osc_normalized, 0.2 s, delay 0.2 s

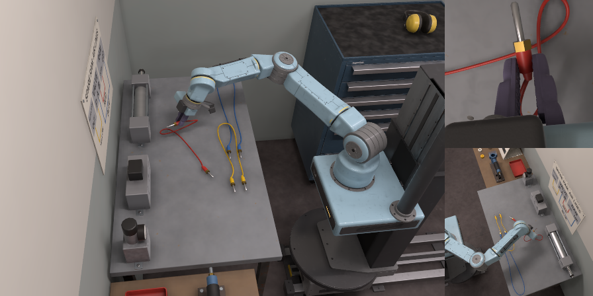R 690 -194 88, 45 7 -89, 37 -92 11, 12. Camera 693 922 1143, -10 -67 -73, -99 12 2

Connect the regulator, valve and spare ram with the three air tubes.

[0.062, -0.072, -0.035, -0.008, -0.021, -0.231, 1.00]
